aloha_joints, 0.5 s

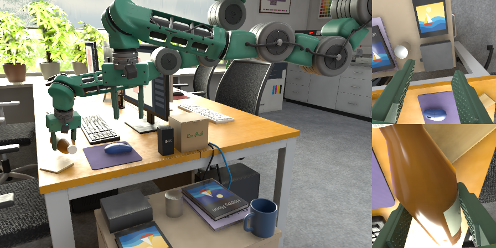R joints 23 31 37 15 138 89 -134, 569 -546 792, 2 -28 -96, 100 -4 3, 58. L joints -33 36 54 14 133 130 -142, 528 -108 995, 0 0 -100, 79 -61 0, 52. Torso joints 297. Base. Camera 889 515 1193, -64 -71 -29, -74 67 0
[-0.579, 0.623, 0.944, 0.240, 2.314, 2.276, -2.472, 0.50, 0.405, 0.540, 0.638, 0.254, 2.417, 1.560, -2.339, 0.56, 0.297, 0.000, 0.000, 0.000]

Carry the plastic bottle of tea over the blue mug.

[-0.579, 0.622, 0.940, 0.243, 2.317, 2.271, -2.469, 0.50, 0.408, 0.236, 0.943, 0.487, 2.513, 1.855, -2.221, 0.47, 0.299, 0.000, 0.000, 0.000]
